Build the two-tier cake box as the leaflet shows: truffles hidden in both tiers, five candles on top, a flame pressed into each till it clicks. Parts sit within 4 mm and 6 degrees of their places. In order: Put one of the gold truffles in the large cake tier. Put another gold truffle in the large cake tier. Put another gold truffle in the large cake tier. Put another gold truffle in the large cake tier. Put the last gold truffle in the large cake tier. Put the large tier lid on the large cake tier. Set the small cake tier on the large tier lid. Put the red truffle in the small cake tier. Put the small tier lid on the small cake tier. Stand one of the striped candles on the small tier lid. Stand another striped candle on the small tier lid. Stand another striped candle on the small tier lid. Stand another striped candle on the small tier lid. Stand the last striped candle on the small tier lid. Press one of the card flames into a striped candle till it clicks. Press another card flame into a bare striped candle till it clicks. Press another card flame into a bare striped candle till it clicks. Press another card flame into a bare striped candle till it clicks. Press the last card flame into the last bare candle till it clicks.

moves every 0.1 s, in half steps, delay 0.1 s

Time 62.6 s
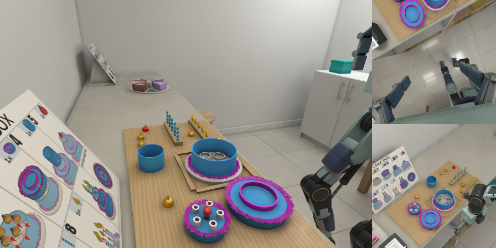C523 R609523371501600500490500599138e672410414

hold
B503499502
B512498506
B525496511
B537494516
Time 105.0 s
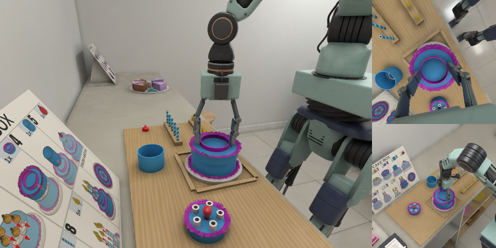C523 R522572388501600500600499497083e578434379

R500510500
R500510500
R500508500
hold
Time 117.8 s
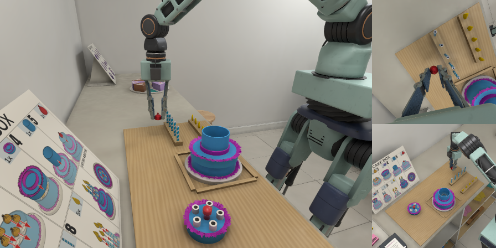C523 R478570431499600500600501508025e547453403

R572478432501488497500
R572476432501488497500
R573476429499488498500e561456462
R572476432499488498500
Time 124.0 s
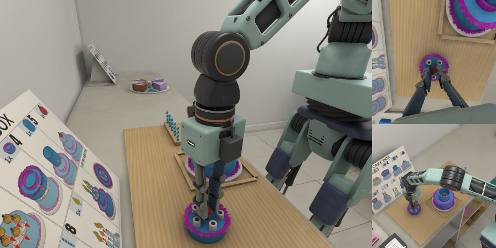C523 R513580335501600500579499562018e577456361

R501474502
R499446503
R500420509500506500500
R503410519500512500500
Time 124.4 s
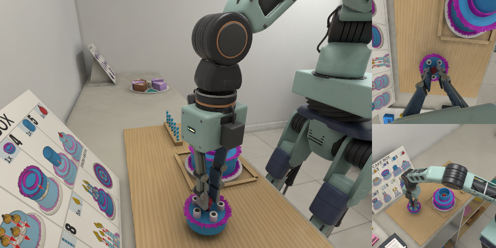C523 R513570336500600500580500560018e580450363

R508412536500516500500
R510422556500518500500
R512440573502518499500
R513462584502516499500e522456533
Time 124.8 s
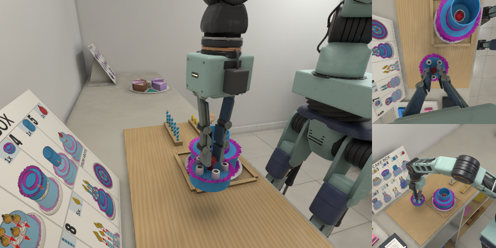C523 R515553347500600499587501550018e586436371

R513480591502516499500e516462534
R515490596501516497500e510466535
R516494601502518499500
R515498596502518499500
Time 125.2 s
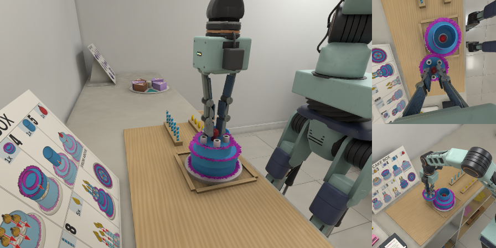C523 R518550365500600499592500540018e588430377

R515498592502514499500
R512498582500510500500
R509498563500508500500
R507500542
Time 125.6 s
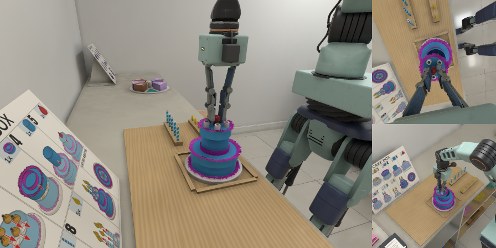C523 R522550384500600499595501531018e589424385

R504500520
hold
hold
hold
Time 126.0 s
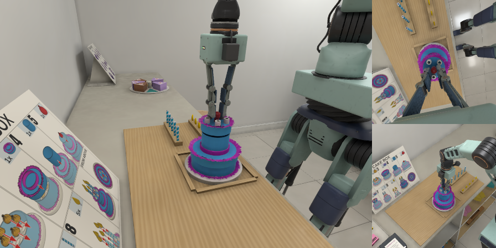C523 R522549388500600499596500530018e589423388

hold
R500504500
R502508499502500499500
R502510499
R499510498
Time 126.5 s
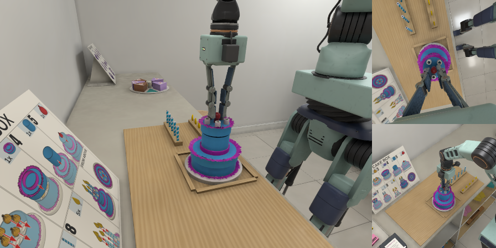C523 R522550388500600500596500530018e589423387

R500512500
R500510500
R500510500
R500510500
